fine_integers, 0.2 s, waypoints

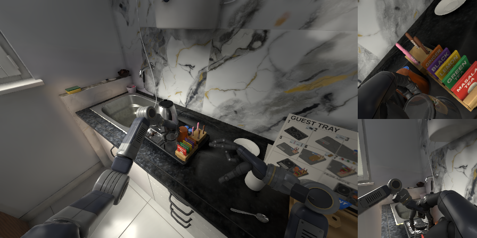R 379 -121 1100, 13 85 -51, 84 18 52, 96, tips 15 -12 123, 23 104 125, 7 106 126, -10 40 66, -22 39 60. L 639 63 941, 0 0 -100, -60 80 0, 57, tips 16 -10 124, 24 -83 125, 6 -82 125, -11 -43 56, -22 -42 51. Base. Camera 121 2 1473, 80 2 -61, 3 -100 0
37852,-12110,110022,-12558,-20964,-12914,9600,1491,-1238,12295,2350,10389,12492,666,10613,12556,-995,3997,6593,-2151,3902,5952,63892,6269,94090,-9893,29789,27,5712,1573,-1005,12450,2406,-8256,12549,632,-8178,12519,-1051,-4252,5597,-2209,-4209,5076,0,0,0

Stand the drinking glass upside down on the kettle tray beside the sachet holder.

37894,-12090,109963,-12567,-20969,-12950,9600,1506,-1296,12319,2372,10515,12426,672,10625,12555,-1000,3988,6595,-2126,3905,5955,63887,6240,94303,-9890,29790,28,6108,1561,-755,12454,2416,-8503,12547,633,-8435,12556,-1026,-4238,5621,-2096,-4026,5217,43,57,0
